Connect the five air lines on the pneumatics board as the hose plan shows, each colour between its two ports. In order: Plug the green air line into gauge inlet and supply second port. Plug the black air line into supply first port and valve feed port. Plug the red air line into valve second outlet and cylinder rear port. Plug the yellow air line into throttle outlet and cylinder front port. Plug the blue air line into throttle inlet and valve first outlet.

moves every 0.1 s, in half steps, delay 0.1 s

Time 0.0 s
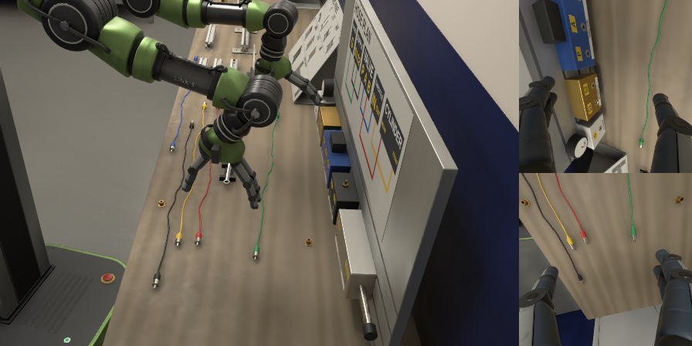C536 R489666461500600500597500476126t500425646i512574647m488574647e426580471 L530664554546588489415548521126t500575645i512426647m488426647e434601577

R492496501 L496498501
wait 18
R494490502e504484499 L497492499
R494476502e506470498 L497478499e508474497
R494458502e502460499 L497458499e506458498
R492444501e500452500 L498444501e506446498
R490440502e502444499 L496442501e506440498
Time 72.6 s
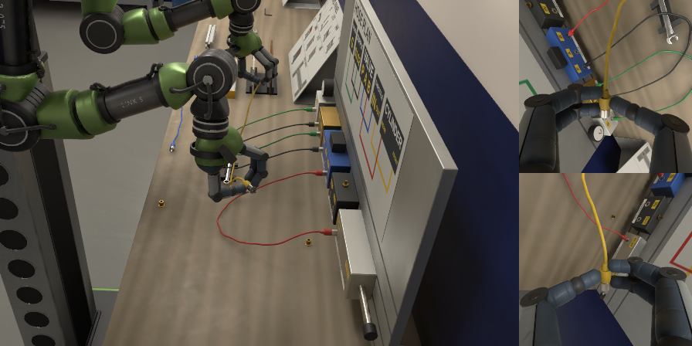C536 R505646440552584516566449555008t500486628i512511630m488512630e405614443 L512649555549584475434554553008t500513628i512488630m488488630e413616552

R521438399476486498500 L507446355479526484500
R514438397477488500500 L496446355478526487500
R504440394477488502500 L488444355479526489500
R497440393476490504500 L476446358477526489500
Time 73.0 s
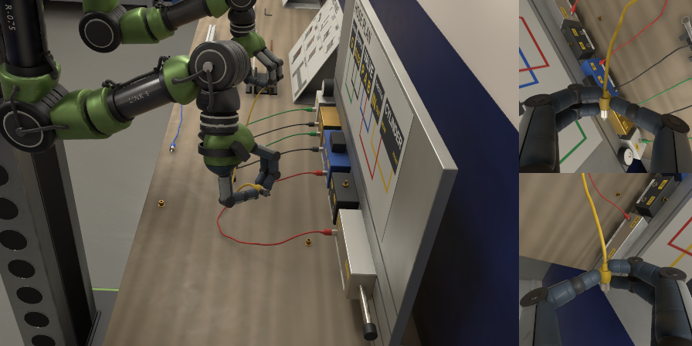C536 R509636422552585510559455567008t500486628i512511630m488512630e414616444 L514640530551576460448565555008t500513628i512488630m488488630e414616554

R489442395477490506500 L468446360478526491500
R485448407479492506500 L465452376478524493500
R482456421481494507500 L464458396481520494500
R483468442485496505500 L469468422486516497500
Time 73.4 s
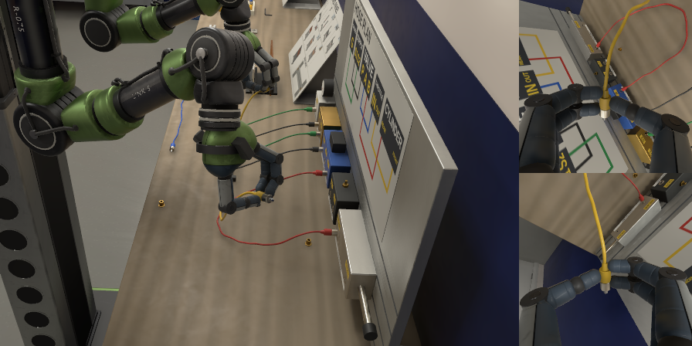C536 R509628408550587504557464574008t500486628i512511630m488512630e420616443 L511633512549569447457572554008t500513628i512488630m488488630e415616555

R487476458 L476476445489512498500
L484484468
R494492489496500501500
L496496495
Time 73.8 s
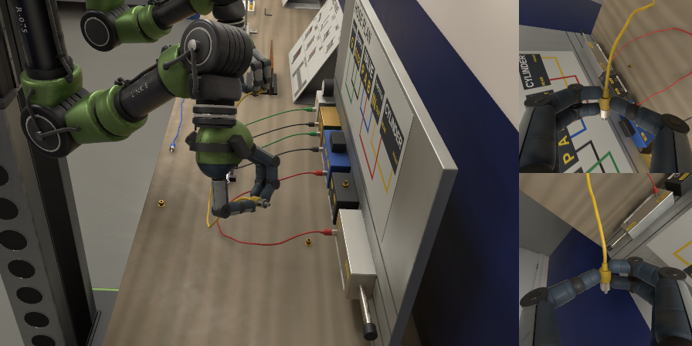C536 R507624400548588500556470577008t500486628i512511630m488512630e423616442 L507629501546565439462576552008t500513628i512488630m488488630e415616555

Li500505497m500504499
hold
R498498501
hold
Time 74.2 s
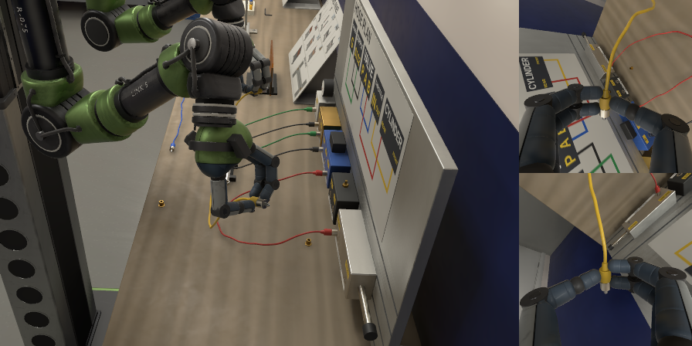C536 R507624400547588499556471577008t500486628i512511630m488512630e423616442 L507629500546564439462577552008t500513628i512489630m488487630e415616555

Lt500497498i500503498m500503499
hold
hold
R497498503 L496500501
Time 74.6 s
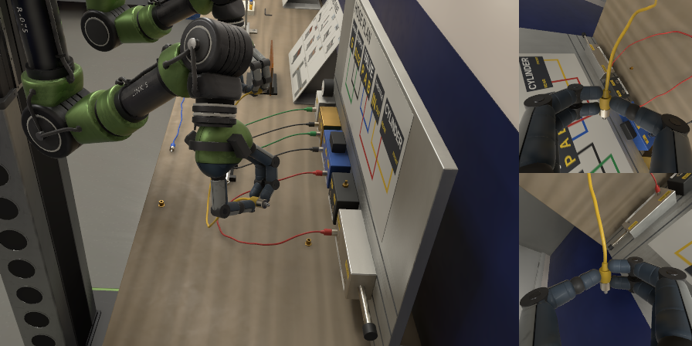C536 R507624400547588499556471577008t500486628i512511630m488512630e423616442 L507629500546564439462577552008t500513628i512488630m488487631e415616555

hold
hold
R498498501
hold
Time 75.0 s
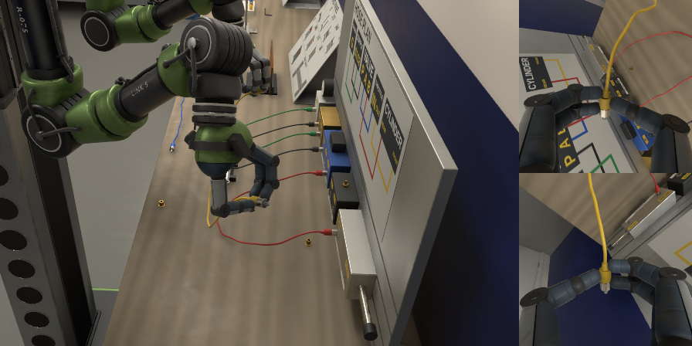C536 R507624400547588499556471577008t500486628i512511630m488512630e423616442 L506629500546564439462577552008t500513628i512488630m488487631e415616555

hold
R498502501 L499502503
R498514501e502516499 L499514503e502516499
R496532501e502534499 L498532501e502534499
R496552501e500550500 L498552501e500550500
R496566501e494558502 L498568501e496558501
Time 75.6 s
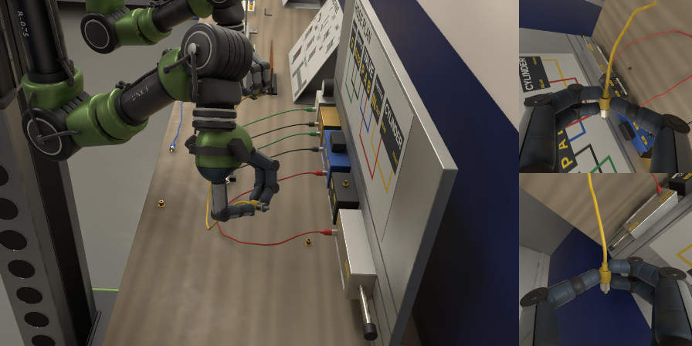C536 R507627400547588499556471577008t500486628i512511630m488512630e423617442 L506632500546564439462577552008t500513628i512488630m488487631e415617555

R498568501e496560501 L498570501e496560501
R498566501e498560501 L498566501e496560501
R498560501e500560500 L498560501e500560500
R498558501e502560499 L496558501e500560500
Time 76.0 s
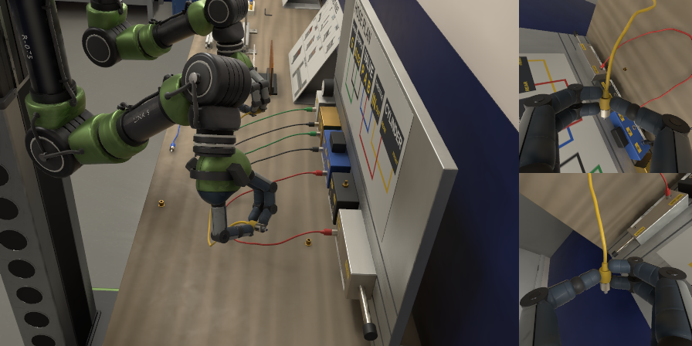C536 R507638400547588499556471577008t500486628i512511630m488512630e422629442 L507643500546564439462577552008t500513628i512488630m488487631e414628556

R498554501e504560499 L496554501e502560499
R498544501e509560497 L498544501e506560498
R498528501 L498528501
hold
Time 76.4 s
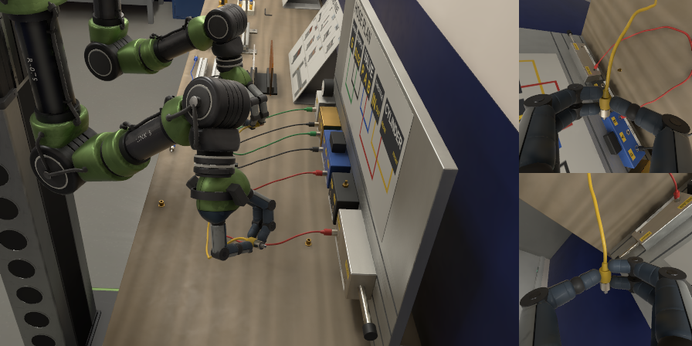C536 R507646400547588499556471577008t500486628i512511630m488512630e423637442 L506651500546564439462577552008t500513628i512488630m488487631e415637555

hold
hold
R496500501
hold
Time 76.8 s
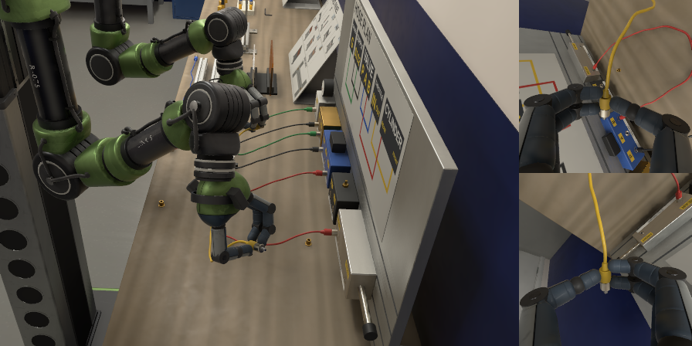C536 R507646400547588499556471577008t500486628i512511630m488512630e423638442 L506651500546564439462577552008t500513628i512488630m488487631e415638555

hold
hold
R509510507501492504500 L510514492506506500500
R520522514501484508500 L524532483511512502500
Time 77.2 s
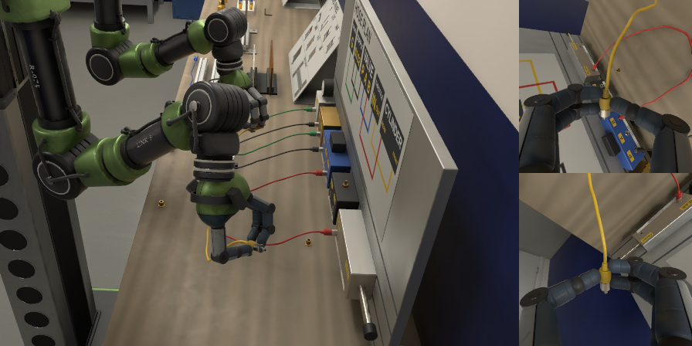C536 R507646400547588499556471577008t500486628i512511630m488512630e423638442 L506651500546564439462577552008t500513628i512488630m488487631e415638555

R534540524501472515500 L540554470520522503500
R545552530501464519500 L553568459527528505500
R552560536501460521500 L558574453532532507500i500502499m500504498
R553564540501456521500 L556572450534534507500t500496498i500503499
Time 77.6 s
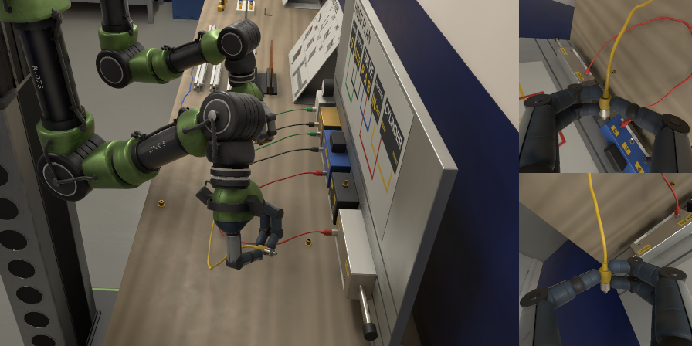C536 R513653404539592506545475586008t500486628i512511630m488512630e427638440 L514661495536573442468568566008t500513628i512488630m488487631e426638551

R548564544502456523500 L552566449535536508500t500495497m500505497
R545564547502454523500 L545558449535536508500t500494497i500504498
R541562549502454523500 L542550451535536508500
R541562549501454521500 L538546452535536508500i500505498
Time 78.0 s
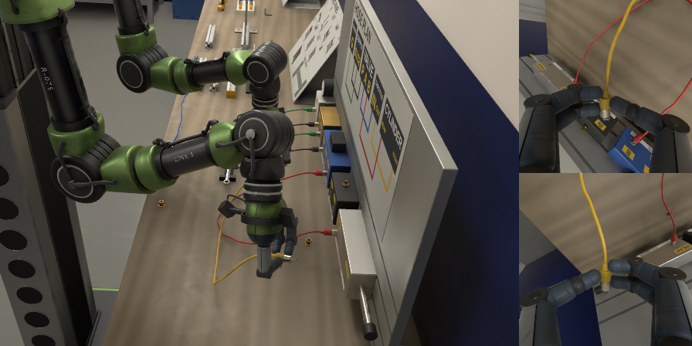C536 R520664411525596515527479594008t500486628i512511630m488512630e433638439 L521671487522584451479554582008t500513628i512488630m488488630e440636542

R542564551501454521500 L536540453535536508500
R542566551501454521500 L537538455535536508500
R550576550501456521500 L544542456536534510500
R560582548502460518500 L551546460536532510500
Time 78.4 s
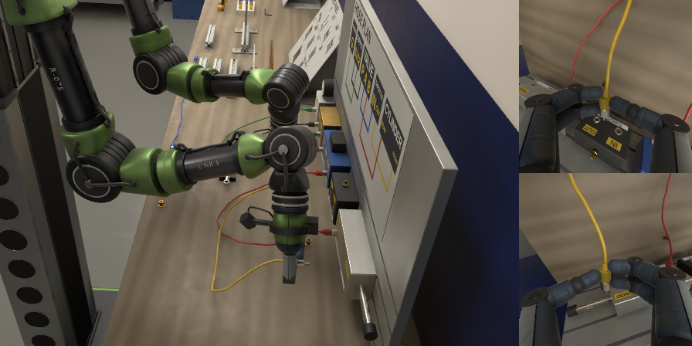C536 R525672418511598519508480598008t500486628i512511630m488512630e438637439 L526677481511592462492539592008t500513628i512488630m488488630e449632535

R565582538501468515500 L557550469531526508500
R563572526501478508500 L558550479524520506500
R550554516 L550544490516512503500
R536538510 L535532498
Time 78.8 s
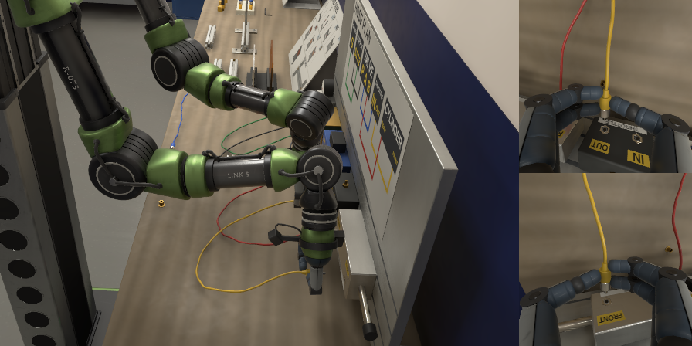C536 R536686423499598521493479598008t500486628i512511630m488512630e449634439 L536686477501597477504523597008t500513628i512488630m488488630e464623522

R519520506 L520520503
R508508504500500500500 L508508504502500499500
L503502503
hold
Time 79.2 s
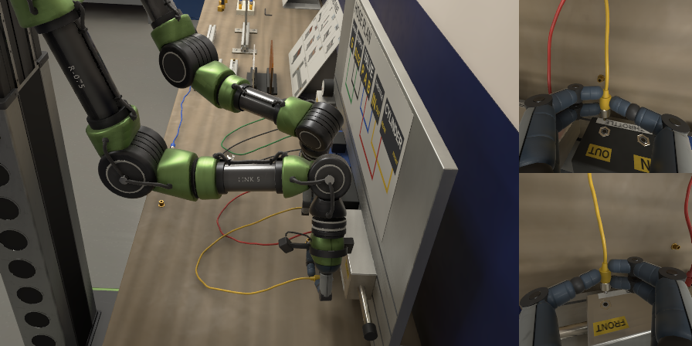C536 R539689424499598521492479597008t500486628i512511630m488512630e451633439 L539689477501598479505521598008t500513628i512488630m488488630e466620521

hold
hold
R509498501 L508498504500502500500
R517498500499500498500 L517498505501504502500
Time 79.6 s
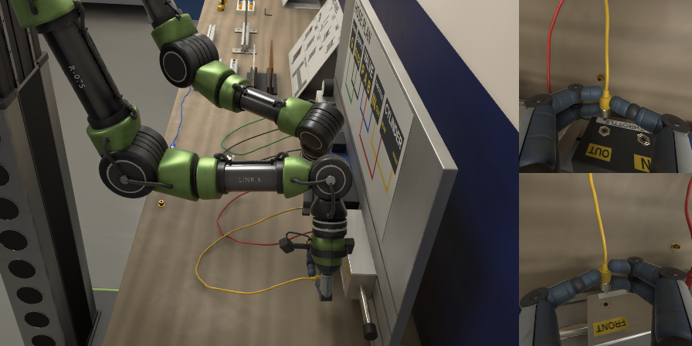C536 R539689424499598521492479597008t500486628i512511630m488512630e452633439 L539689477501598479505521598008t500513628i512488630m488488630e467620521

R522496501 L521498505
R519498499 L520498503
R513498500 L513498502
hold
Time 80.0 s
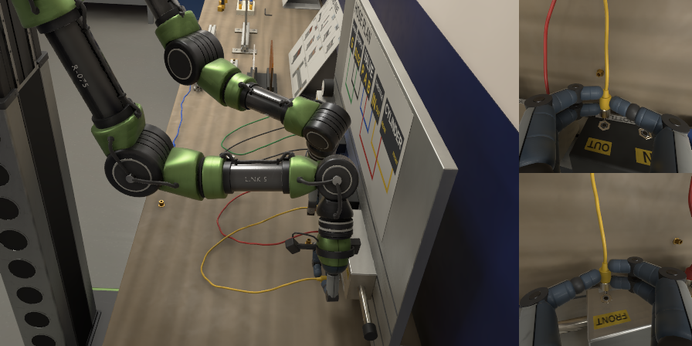C536 R542689424500598521492479598008t500486628i512511630m488512630e455632439 L542689477500598479506520598008t500513628i512488630m488488630e470617519

hold
hold
R497498503
hold
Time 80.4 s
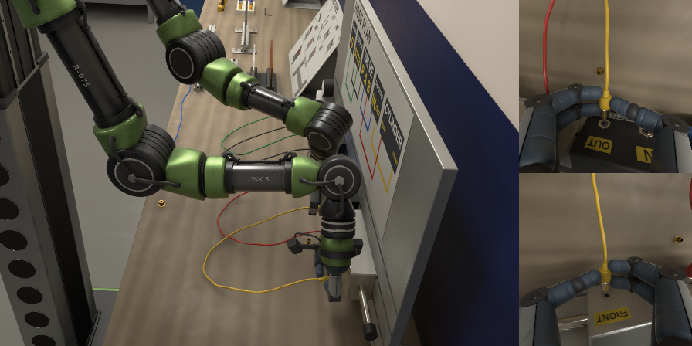C536 R543689424500598521492479598008t500486628i512511630m488512630e455632439 L543689477500598479506520598008t500513628i512488630m488488630e471617519

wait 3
R497498503
hold
hold
R507498502 L508498504
R516498503 L516498503
L516498503
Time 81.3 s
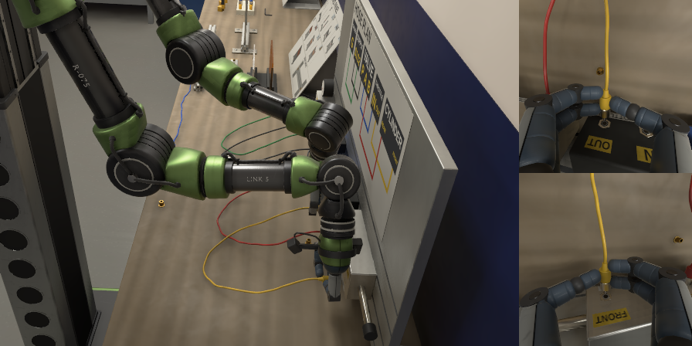C536 R543689424500598521492479598008t500486628i512511630m488512630e455632439 L543689477500598479506520598008t500513628i512488630m488488630e471617519

hold
hold
R501496502
L501498502
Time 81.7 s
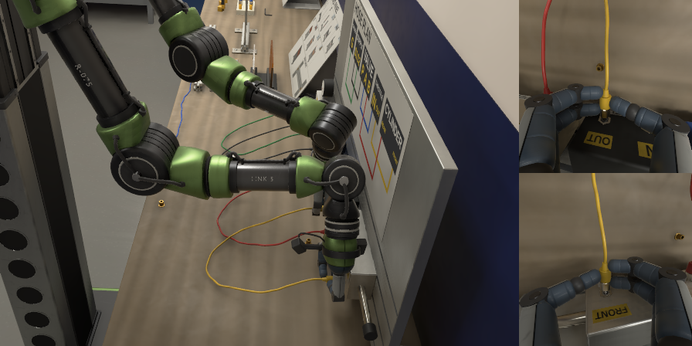C536 R544689424500598521492479598008t500486628i512511630m488512630e457631439 L545689477500598479506520598008t500513628i512488630m488488630e473615518

Rt500503499i500497499m500497499
Rt500504499
Rt500505498i500496498m500496499
Rt500506497i500495497m500495498
